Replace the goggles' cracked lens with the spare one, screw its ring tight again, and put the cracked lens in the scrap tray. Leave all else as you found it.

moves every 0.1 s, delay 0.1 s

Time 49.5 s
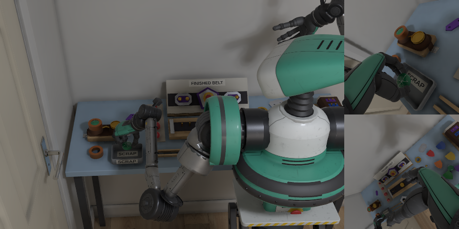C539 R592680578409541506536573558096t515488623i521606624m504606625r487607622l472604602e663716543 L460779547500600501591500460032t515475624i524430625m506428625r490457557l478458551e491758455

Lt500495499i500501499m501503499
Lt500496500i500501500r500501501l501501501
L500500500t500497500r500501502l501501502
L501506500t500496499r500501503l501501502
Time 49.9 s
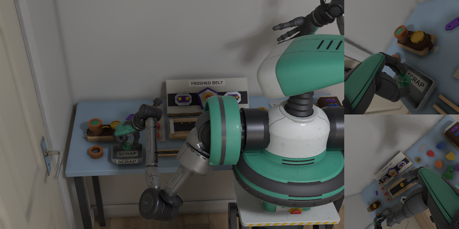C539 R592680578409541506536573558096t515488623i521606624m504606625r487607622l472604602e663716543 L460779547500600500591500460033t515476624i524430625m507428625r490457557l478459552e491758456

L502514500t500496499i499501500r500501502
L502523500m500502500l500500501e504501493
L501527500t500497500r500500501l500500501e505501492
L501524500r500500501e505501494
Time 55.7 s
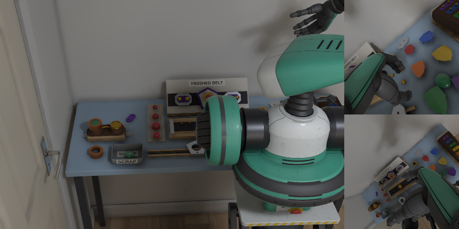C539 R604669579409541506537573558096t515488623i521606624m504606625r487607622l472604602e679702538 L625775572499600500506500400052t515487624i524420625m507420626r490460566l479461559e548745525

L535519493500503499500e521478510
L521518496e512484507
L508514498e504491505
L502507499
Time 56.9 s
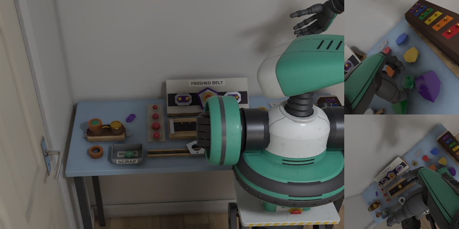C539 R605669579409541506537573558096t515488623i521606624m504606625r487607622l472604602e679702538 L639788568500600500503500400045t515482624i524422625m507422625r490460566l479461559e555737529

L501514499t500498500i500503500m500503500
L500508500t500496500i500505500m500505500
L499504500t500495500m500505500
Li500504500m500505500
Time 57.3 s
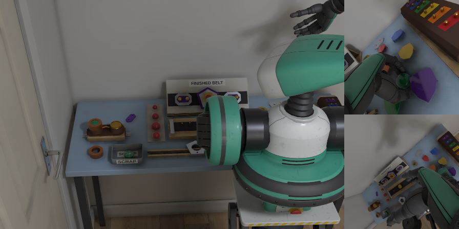C539 R604669578409541506537573558096t515488623i521606624m504606625r487607622l472604602e679702538 L639793568500600500503500400042t515483624i524425625m507425625r490460566l479461560e556738528

Lt500496500i500504500m500504500
Lt500496500
Lt500495500
Li500501500m500502500r500500499l500500499
L499503501t501487498i499505499m500506498r500500497l500500498
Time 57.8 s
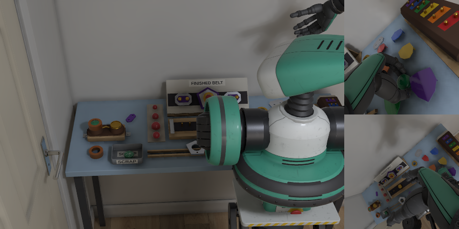C539 R604669578409541506537573558096t515488623i521606624m504606625r487607622l472604602e679702538 L639793568501600500503500400036t515481625i524430625m507430625r490460566l479461560e555738528

L499500502t502479495i499509498m499509497l501500497
L499494504r500500497
L498482505t501485497i500506499m500508498r500500497l501500497
L498468502t500489498i500504499m500506498r500500497e496484513
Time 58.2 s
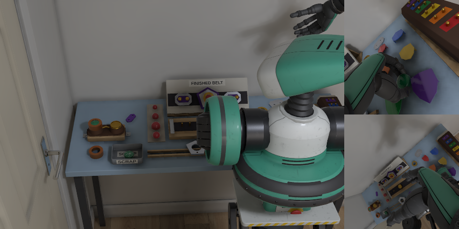C539 R605669579409541506537573558096t515488623i521606624m504606625r487607622l472604602e679702538 L639792569500600500503500400031t515477624i523433625m506431625r490460563l479461557e555738528

L491458501t500491499i500503500m500506499r500500497l500500498e488477520
L480453502t500494499i499502500m500504499r500500497l500500498e478469526
L469455504t500495499i499501500l500499498e468466526
L464461504t499497499m500503499r499499499e464469522
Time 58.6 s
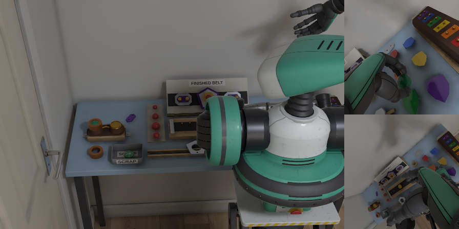C539 R605669578409541506537573558096t515488623i521606624m504606625r487607622l472604602e679702538 L634775570500600501503501400032t515478624i524432625m506430625r491460559l479461554e551730535

L466471504t499498500i500500499r499498500l500499500e467472517
L474481502m500502500r500499502l500500502e474481511
L484489502t500497500r500500503e485489505
Lt500495499i500501500m500503499r500500502
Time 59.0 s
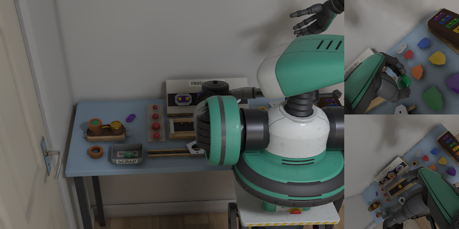C539 R604669579409541506537573558096t515488623i521606624m504606625r487607622l472604602e679702538 L622765571500600501503501400034t514480625i523432624m506430626r490459560l479460554e538719542

L498499500
Lm500504498
Lr500499499
L500499500t500494499i500502500m500504499l500500499
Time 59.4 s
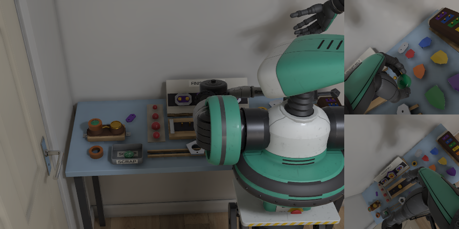C539 R605669579409541506537573558096t515488623i521606624m504606625r487607622l472604602e679702538 L621764571500600500503500400033t515479624i523432625m506431625r490459561l479460555e536719542

L500498501t501492499m500505499r500499498
L500496502i500503500r500499498l500499498
L500492505t500493499i500502500e500505499
L498488509500501500500t500495500m500504499e500510497
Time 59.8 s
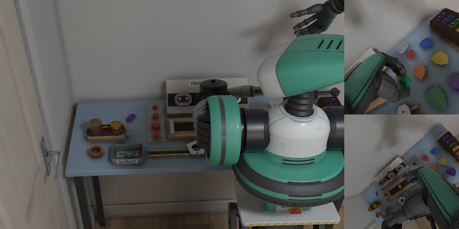C539 R605669579409541506537573558096t515488623i521606624m504606625r487607622l472604602e679702538 L621763572500600500503500400032t515479624i524433625m506431625r490458559l478459553e536718542

L494485514t500496500i500501500m500503499r500501500l501500500e498511497
L488481521t500497500r500501501l501501501e494512496
L479481527i499500500m500502500r500501502l500501502e491515495
L468481534500499500500t500498500r500501503l500501503e486518494
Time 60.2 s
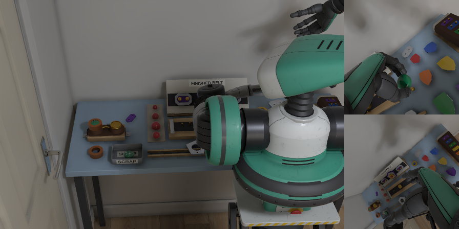C539 R605669579409541506537573558096t515488623i521606624m504606625r487607622l472604602e679702538 L618757579500600500502500400033t515480625i524432625m506431625r490459559l479460554e535722541

L456484539500498500500i500499500r500501503e481520492
L442490543500496500500t500498499m500502499l501500502e475523489
L427496544500494500500r500500502e470525485
L414503542500493500500l500500502e466528481
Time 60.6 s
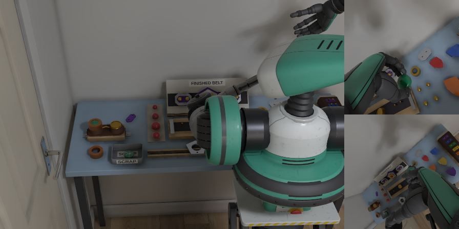C539 R605669579409541506537573558096t515488623i521606624m504606625r487607622l472604602e679702538 L599752595500600500506499400034t515480625i524432625m506431626r490460563l479460557e528730538

L404509536500492500500e464530476
L397515528501491500500t500496500i500501500m500503499e464530471
L392518519501490501500t500495500r500500499l500500499e465528467
L390520510500489501500r499500498l500500498e468525464
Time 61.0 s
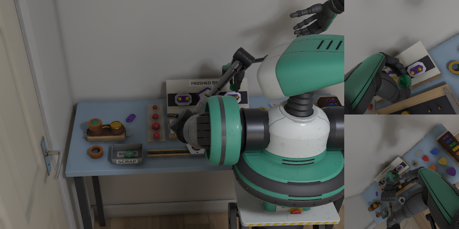C539 R605669579409541506537573558096t515488623i521606624m504606625r487607622l472604602e679702538 L561756609501600500517499401034t515480624i524432625m506431625r490459564l479460558e514742529

L392521501500489501500e471522463
L395520492500490501500t500497499e474520462
L399518485501491501500e477517463
L404516479500491500500t500498500r500500501e480514464
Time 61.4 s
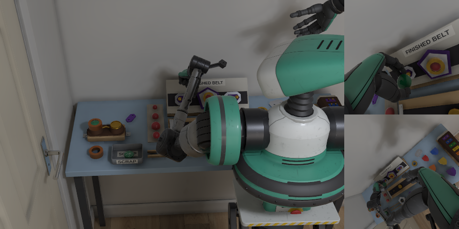C539 R604669579409541506537573558096t515488623i521606624m504606625r487607622l472604602e679702538 L517764609500600499531499405033t515479624i524432625m506431625r490460562l478460556e502751515

L410513475500491500500m500502500l501500501e483510467
L417510472500492500500r500500502e486508470
L424507469500493501500e488506473
L431505468500494501500i500499500m500502499l500500501e490504476
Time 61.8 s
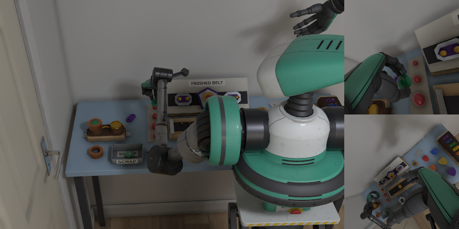C539 R604669579409541506537573558096t515488623i521606624m504606625r487607622l472604602e679702538 L481769599501600500541500409034t515480625i524432625m506431626r490460563l479460557e494755501

L438502469500494501500t500498499e491502479
L446501470500495500500r500500501e492501483
L454500472500495500500e493500486
L462499476i500501500e494500489
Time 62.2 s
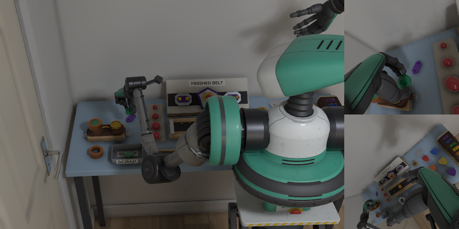C539 R604669579409541506537573558096t515488623i521606624m504606625r487607622l472604602e679702538 L457770586501600500548500412034t515480624i524431625m506431626r490460564l478460558e491756492

L470497481500497501500t500495500i500502500m500503499r500500499e495499492
L479499485m500504499r500500498l501500498e496499495
L488498491r500499497
L495499496499499500500m500503499
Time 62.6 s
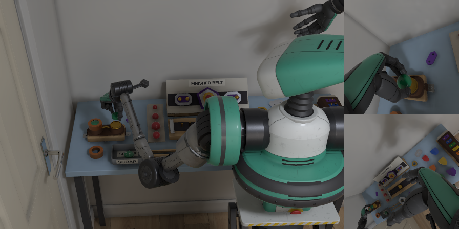C539 R604669579409541506537573558096t515488623i521606624m504606625r487607622l472604602e679702538 L446770579500600500551500414033t515479625i524432626m507431625r490460563l479460557e489756489

Lt500497499
Li500500499
Lm500502500r500500501
Lt500497500l500500501
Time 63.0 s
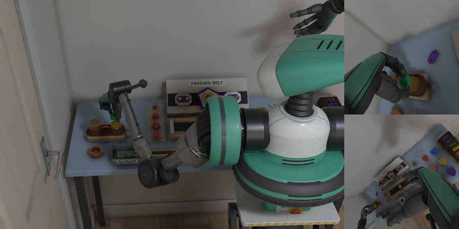C539 R604669579409541506537573558096t515488623i521606624m504606625r487607622l472604602e679702538 L445770579500600500552500414033t515480624i524432625m507431625r490459562l479460556e488756488

L500501500501500500500t500496500i500501500m500503499
L500506501502500498500t500495499m500504498
L500511501502500496500t500495499r500500499l500500499
L500513501503500495500t500496499m500503499
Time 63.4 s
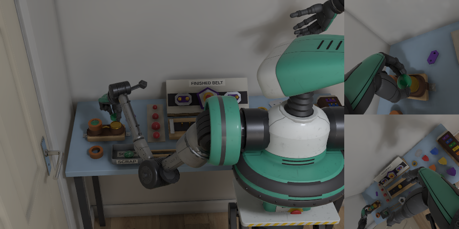C539 R604669579409541506537573558096t515488623i521606624m504606625r487607622l472604602e679702538 L445772579503600502552500414033t515479624i524432625m507431625r490459563l479460557e489757488

L500513500504500493500
L499511500506500491500
L499508499505500491500t500495500m500504499r500500499
L499507500503500495500l501500499
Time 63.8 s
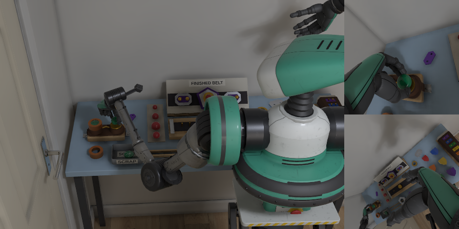C539 R604669579409541506537573558096t515488623i521606624m504606625r487607622l472604602e679702538 L445776579512599507552500414033t515479624i524432625m507431625r490459562l478460556e491758487

L499505500
L499505499m499503499
L499503499t500496499
L498502499t500497499r500500501l500500501
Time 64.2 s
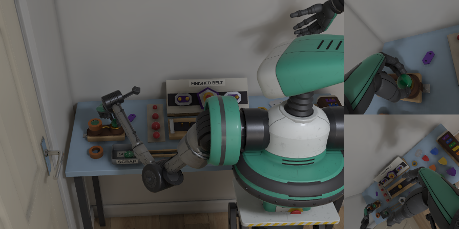C539 R604669579409541506537573558096t515488623i521606624m504606625r487607622l472604602e679702538 L445778579515599509552500414033t515479625i524432625m506431625r490459561l479460555e491759487

L498501499500500501500m500502499
L498501498498500503500t500498500i499500500r500500502l500500502
L500500499497500506500t500498500i499500500m500501500r500500501l500500501
L501500501495500508500t500499500i501500500m500501500r500500499l500500499
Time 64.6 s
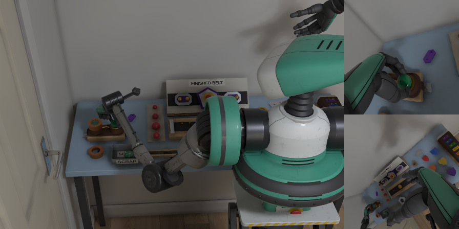C539 R604669579409541506537573558096t515488623i521606624m504606625r487607622l472604602e679702538 L444779579512599507552500414034t515480624i523432625m506431625r490459563l479460557e491759487

L502500502495500509500t500501500i501499500m500499500
L502498502495500508500t500502500i500498500m500498500
L503498501497500505500t500502500i500497500m500497500
Lt500503500i500497500m500497500
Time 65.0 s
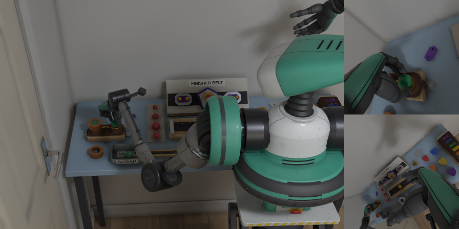C539 R604669579409541506537573558096t515488623i521606624m504606625r487607622l472604602e679702538 L445778579501600501552500414037t515481625i524430625m506429625r490459561l478460556e491758487

Lt500503500i500494500m500495500r500500502l500500502
Lt500501500
Lm500497500r500500502l501501502
Li500498500r500500502l501500502
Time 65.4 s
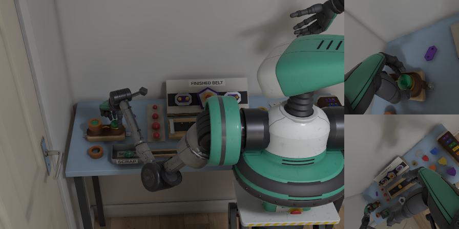C539 R604669579409541506537573558096t515488623i521606624m504606625r487607622l472604602e679702538 L445778579500600500552500414045t515484625i524424625m506424625r490460563l478461558e491758487

L500494500t500504500i500495500m500495500r500500502
L500487499500499500500t500501500i500498500m500499500r500500502
L496479494500496501500t500506500i500494500m500494500l500500501
L491476486500492501500t500509500i500491500m500491500
L483481473500488500500
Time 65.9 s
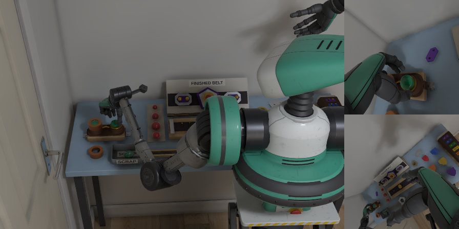C539 R604669579409541506537573558096t515488623i521606624m504606625r487607622l472604602e679702538 L445774579500600500553500415051t515486625i524420625m506420625r490460566l479461559e490758487

L477490461500486499500
L473503454499484499500
L472512453499484500500
L476523459499484500500
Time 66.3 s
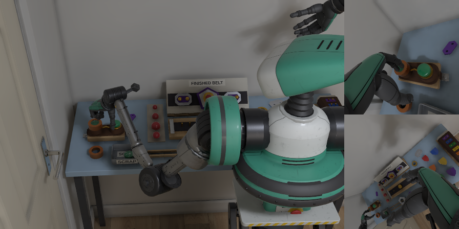C539 R604669579409541506537573558096t515488623i521606624m504606625r487607622l472604602e679702538 L436770565500600501568500427067t515494625i524412625m506412625r490460566l479461560e490758481

L481529468500486500500
L488528481500489500500
L494523490499493501500
L499514497499496501500
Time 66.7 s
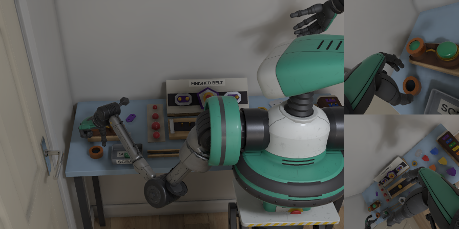C539 R604669578409541506537573558096t515488623i521606624m504606625r487607622l472604602e679702538 L428780552501600501581500441067t515494625i524412625m506412625r490460566l479461560e494762474

hold
hold
L500499500
hold
hold
